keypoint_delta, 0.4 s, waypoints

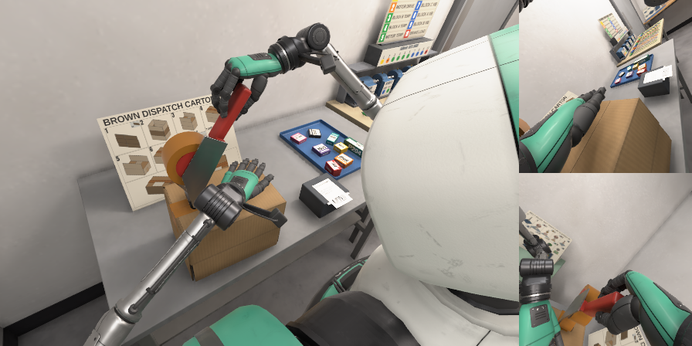R -44 269 486, -42 88 -22, -80 -47 -36, 16, tips 15 29 125, 24 59 125, 5 60 125, -10 43 56, -22 41 51. L 6 492 446, 6 95 32, -25 32 -91, 30, tips 55 -104 74, 26 -144 97, 4 -153 102, -18 -145 97, -40 -123 85. Base. Camera 692, 5 66 75, 100 -7 0

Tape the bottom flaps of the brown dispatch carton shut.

R505503504488493493510506503t503535485i497485495m500486494r500500500l501500500 L506512451505500492518507479t500500501i501499498m500500500r500501501l500501500 B500500500
